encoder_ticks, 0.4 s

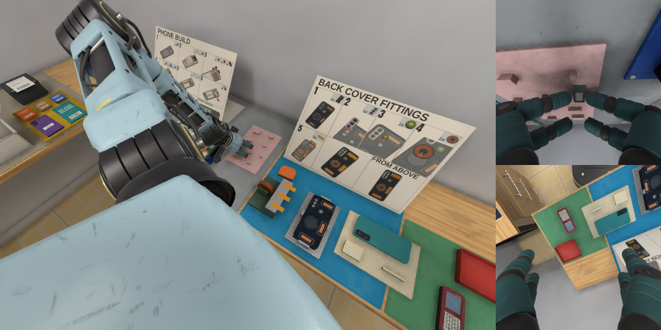R joints 106 31 -91 74 -79 101 134, 545 -164 332, 0 0 -100, 0 100 0, 112, tips 19 -66 131, 19 66 131, -19 66 131, -19 -66 131. L joints 8 104 -68 116 -7 -24 29, 339 512 18, 53 19 -82, -34 94 0, 14, tips 19 15 109, 19 -15 109, -19 -15 109, -19 15 109. Torso joints 736. Base. Head 58 55. Camera 91 63 624, 30 48 -82, 85 -53 0
3253,2400,1016,2893,1152,3195,3576,112,19,-66,131,19,66,131,-19,66,131,-19,-66,131,2142,3236,1269,3370,1970,1771,2376,14,19,15,109,19,-15,109,-19,-15,109,-19,15,109,736,0,0,2048,2708,2674

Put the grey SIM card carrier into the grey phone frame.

3253,2400,1016,2893,1151,3195,3576,112,19,-66,131,19,66,131,-19,66,131,-19,-66,131,2139,3223,1270,3359,1971,1768,2372,3,19,10,109,19,-10,109,-19,-10,109,-19,10,109,736,0,0,2048,2708,2674
